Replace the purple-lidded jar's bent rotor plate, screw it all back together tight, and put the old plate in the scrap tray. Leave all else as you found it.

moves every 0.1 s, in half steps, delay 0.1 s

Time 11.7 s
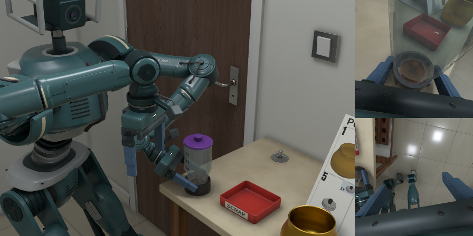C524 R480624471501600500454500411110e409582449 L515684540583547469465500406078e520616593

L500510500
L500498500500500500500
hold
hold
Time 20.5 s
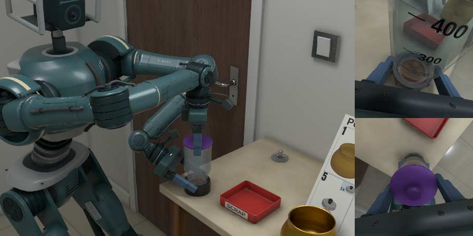C524 R513653541500600500511500401082e462598485 L515684540583547469466500406078e520616593

R500506500500474502500
hold
hold
R498506500500502500520
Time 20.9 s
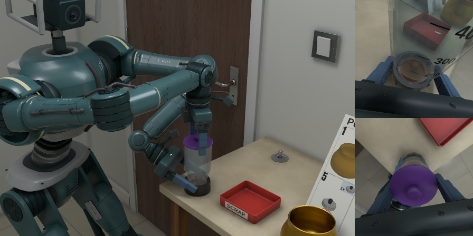C524 R513653541500600500522500403082e462599485 L515684540583547470466500406078e520616593

R498506500500512500500e500494502
R500504500500548500500
R500498500500588500500
R500498500500608500500
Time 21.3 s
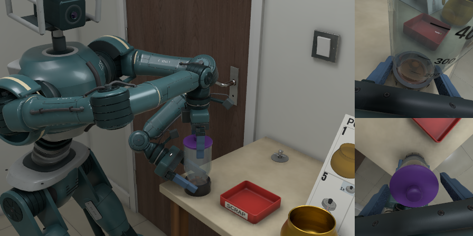C524 R512654541500600500490500401102e462597485 L515684540583547469465500406078e520616593

R500500500500612500500
R500500500500610500500e497478507
R498498500500612500500
R500498500500612500500
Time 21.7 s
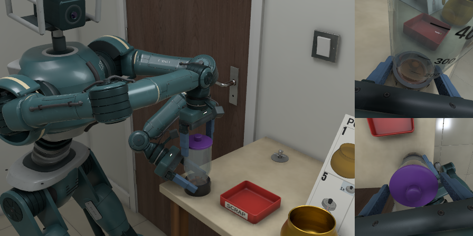C524 R513654541500600500421500439102e461593486 L515684540583547469465500406078e520616593

R500500500500612502500
R500500500500612500500
R500500498498612500500
R500498498498612500500e496476509
